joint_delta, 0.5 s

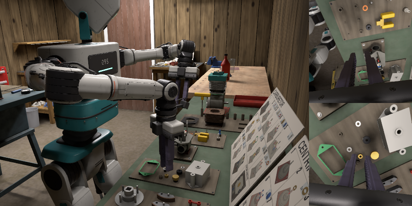R joints 94 37 -104 98 -88 79 7, 469 -163 46, 0 0 -100, 81 -59 0, 21. L joints 92 54 -82 111 -73 82 -34, 418 151 162, -2 -35 -94, 100 -4 -1, 22. Torso joints 390. Base. Camera 732 -863 480, -38 88 -28, 92 39 -3

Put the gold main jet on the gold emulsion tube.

R498501499501497497499500 L536589443607402621549505 T502 B500500500
